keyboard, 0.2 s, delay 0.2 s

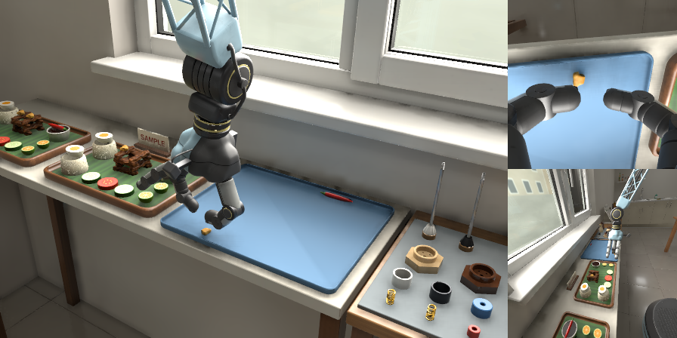R -88 496 790, -13 99 10, -77 -17 61, 22, tips 0 -24 158, 30 125 157, 0 21 160, -30 123 158. Camera 1336, 1 45 89, 100 -2 0

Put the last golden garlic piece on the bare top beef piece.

> f1
